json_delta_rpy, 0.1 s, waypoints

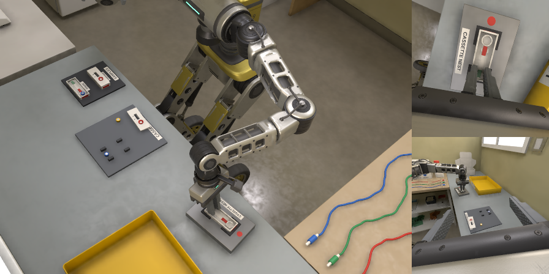R 365 -111 329, 31 93 -19, 92 -25 28, 110. L 398 531 45, -6 26 -96, 97 22 0, 13. Base. Camera 830 944 1141, -41 -45 -79, -81 59 8

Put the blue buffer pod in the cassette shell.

{"left": {"position": {"x": 0.0, "y": -0.7, "z": 9.5}}, "base": {"forward": -0.1, "left": 0.0, "turn_left": 0.0}}
